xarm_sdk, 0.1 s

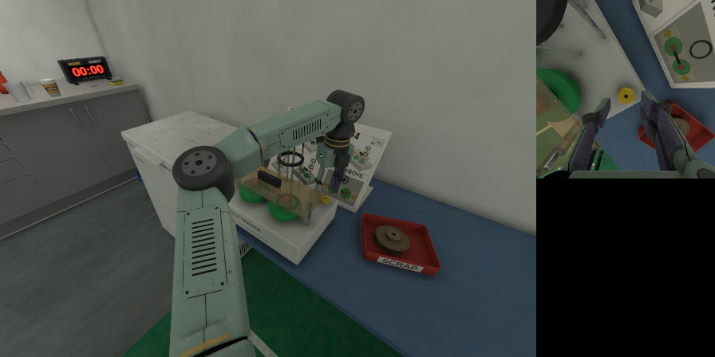R 670 -361 102, 0 0 -100, 2 -100 0, 48. Base. Camera 239 -27 515, 76 -25 -59, -31 -95 0
arm.set_servo_cartesian([670.0, -360.9, 101.7, -179.9, 0.1, 1.0])
arm.set_gripper_position(340)
base.move(0.0, 0.0, 0.0)

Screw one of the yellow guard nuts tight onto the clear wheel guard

arm.set_servo_cartesian([670.0, -360.9, 92.7, -179.9, 0.1, 1.0])
base.move(-0.1, 0.0, 0.0)
